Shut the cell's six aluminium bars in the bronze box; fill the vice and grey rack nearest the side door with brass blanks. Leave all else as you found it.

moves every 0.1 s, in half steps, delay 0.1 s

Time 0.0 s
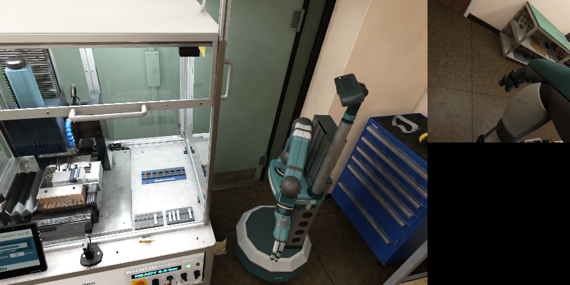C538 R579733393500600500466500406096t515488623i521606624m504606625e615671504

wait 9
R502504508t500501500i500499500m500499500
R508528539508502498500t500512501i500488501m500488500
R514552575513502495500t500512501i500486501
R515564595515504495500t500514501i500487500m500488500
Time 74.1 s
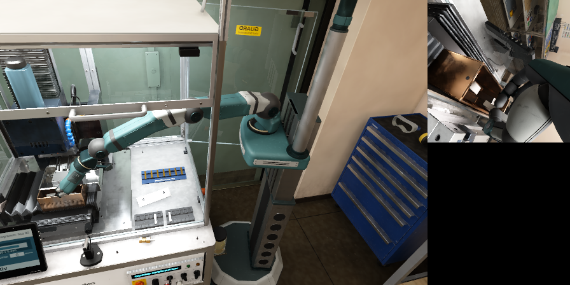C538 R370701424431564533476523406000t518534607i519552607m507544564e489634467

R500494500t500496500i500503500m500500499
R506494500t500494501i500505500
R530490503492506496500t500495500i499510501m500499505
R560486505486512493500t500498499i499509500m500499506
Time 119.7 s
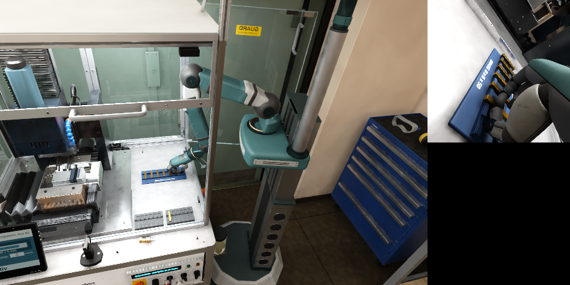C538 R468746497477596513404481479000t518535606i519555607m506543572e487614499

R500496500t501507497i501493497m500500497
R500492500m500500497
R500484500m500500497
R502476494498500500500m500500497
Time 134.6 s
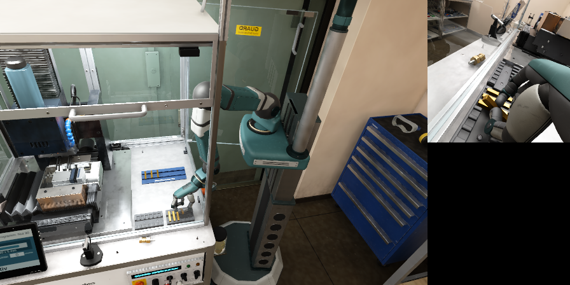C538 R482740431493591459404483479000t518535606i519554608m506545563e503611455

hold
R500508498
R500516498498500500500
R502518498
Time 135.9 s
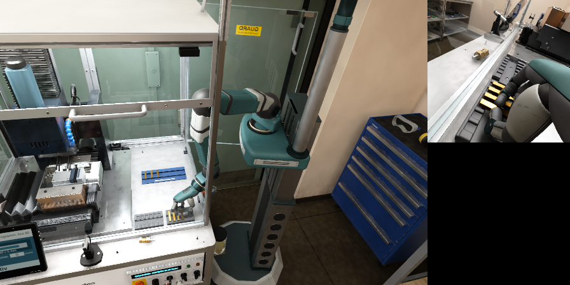C538 R483745430493590457404483479000t518535606i519553608m506545563e502617453

R500502498t499500500i500500501
R500496498t500498500i500502500
R498488502t500495501i499505500
R487466525506502504500t500492500i499511500m500499503
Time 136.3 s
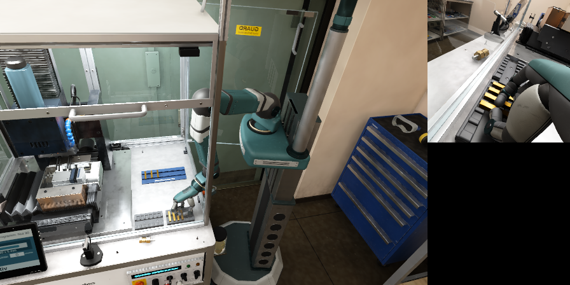C538 R483745430493590458404483479000t518534606i519554608m506545563e502616453

R472450553512504507500t500496500i499509500m500499506
R454462584520506509500m500500506
R441484607526508511500t500501500m500500506
R433494617530508511500m500500506
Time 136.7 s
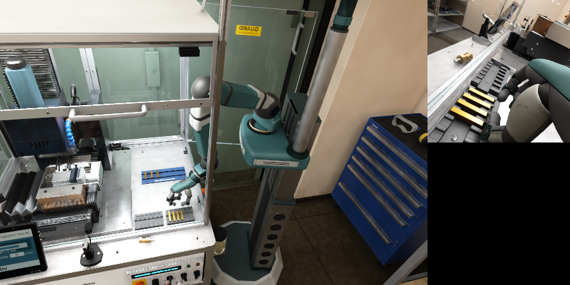C538 R477737440488593466404480480011t518528606i518564608m506544568e500607462

R431496621532508511500
R431496623532506509500
R431498623532506507500
R431498623532504505500
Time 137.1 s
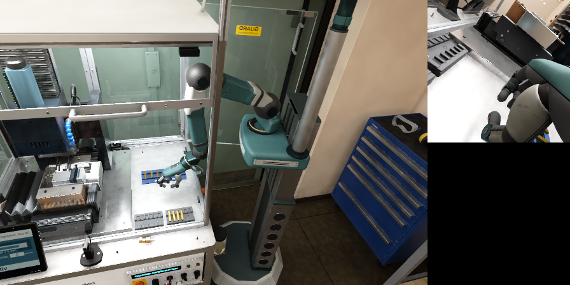C538 R462737465480597488405478480010t518529606i518565608m506544574e494604479

R433502619532502503500
R450522592524502503500
R470542557514502501500
R485536529
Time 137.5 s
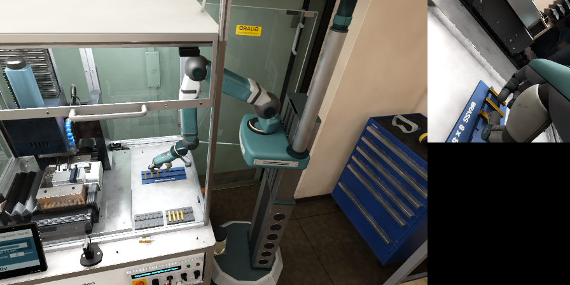C538 R449738488477597508405480478010t518529606i518565608m506544574e491604494

R494514510504500500500
hold
hold
hold
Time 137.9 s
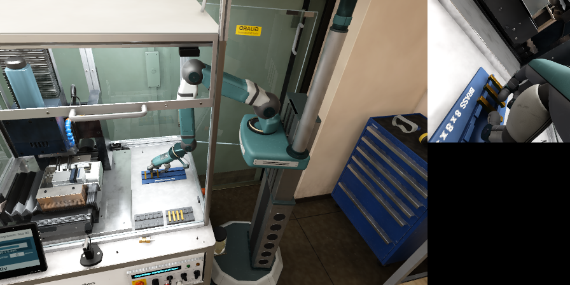C538 R447743492477597512405480477010t518529606i518565608m506544574e489609496

hold
R498510498502498502500t500505500i500495500
R496518496502496502500
R496518496i500495500
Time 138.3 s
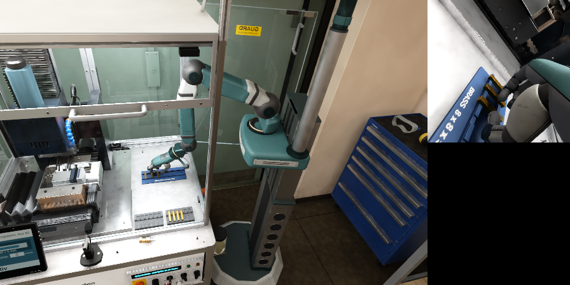C538 R447743492477597512405480476009t518530606i518564608m506544574e489609496

R498510498t500502500i501495500
Ri501495500
R500500500t500498500i501495500
Rt500496500i500495500
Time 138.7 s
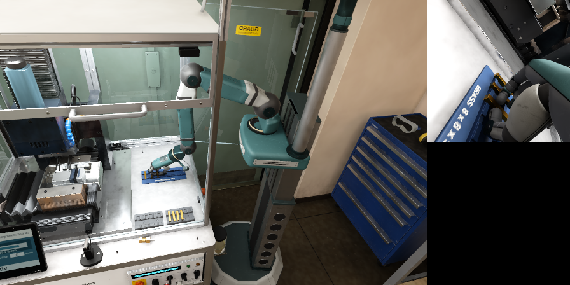C538 R447746491476596512405480475001t518534606i519557608m506544574e488612496

Rt500499500i500499500
Rt500504499i500498498
Rt501507497i501496496m500500497
Rt501508497i501494496
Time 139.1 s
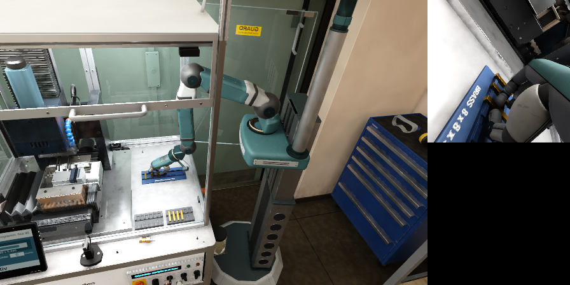C538 R446746491476596512405480475001t518533606i519554608m506544574e488612496

Rt501506497m500500497
R500496500t500507497i501494497m500500497
R500492500i501493497m500500497
R500484500m500500497
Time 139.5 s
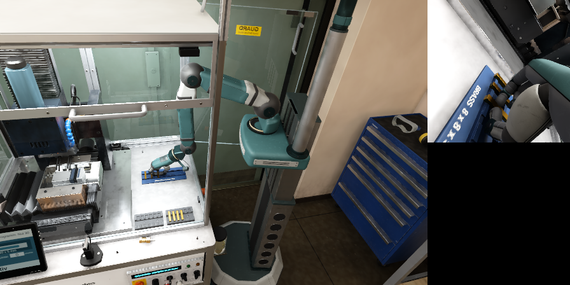C538 R446746491476596512405480475000t518535606i519554607m506544570e488612496

R504478496m500500497
R521466471492500500500
R541460440484500499500m500500497
R560470413476500497500
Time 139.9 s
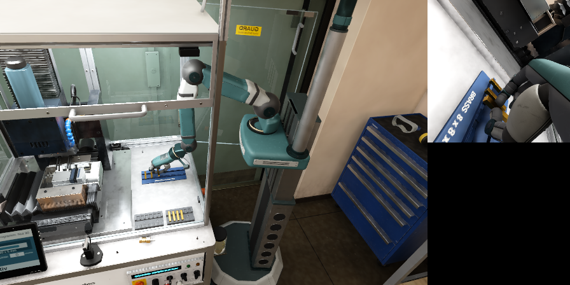C538 R448741489476597510405479476000t517535606i519554608m506544566e490607494

R570486399470500497500
R573494393468498495500m500501498
R573494393468496493500
R575494391468494491500
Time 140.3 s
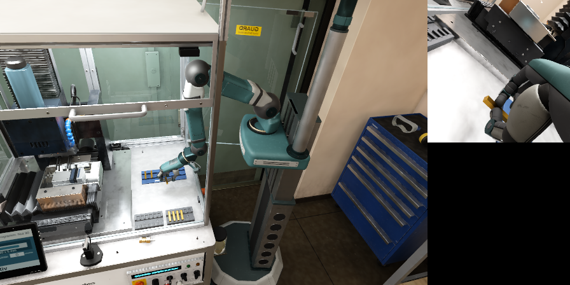C538 R462737469479597490405477480000t517535606i519554608m506544564e494604481

R575496389470494489500
R575496387469492487500
R571500393471492487500
R556518417477494489500
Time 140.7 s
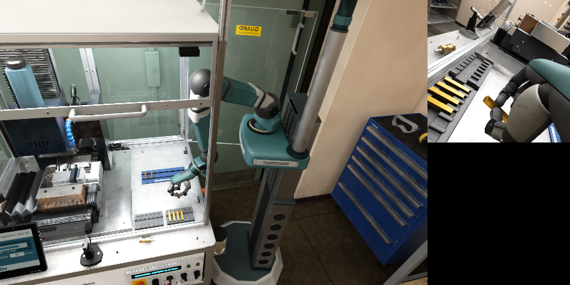C538 R478735445487594468404480480000t517535606i519554608m506545563e500605465

R538534444484496493500
R519528471
R507510488498498498500
hold
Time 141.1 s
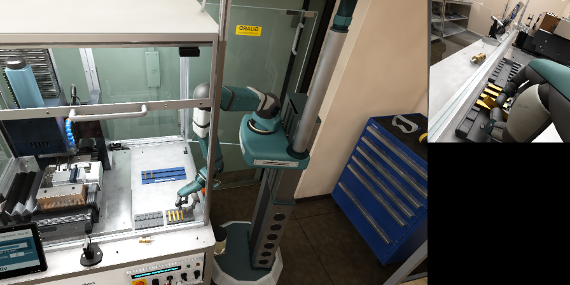C538 R487740432493590457404483480000t517535606i519554608m506545563e503612454

hold
R500508500
R500516500
R500518498498500500500
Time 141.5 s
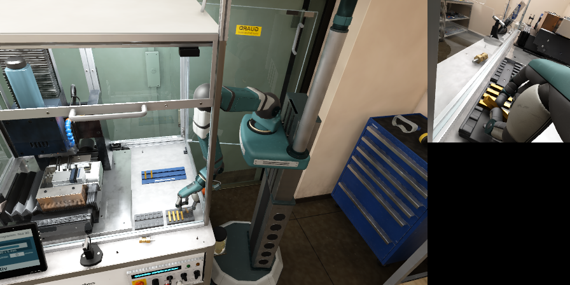C538 R487741432494590457404483479000t517535606i519554608m506545563e503613453

R502516496
R500516496
R498514496
R498512498
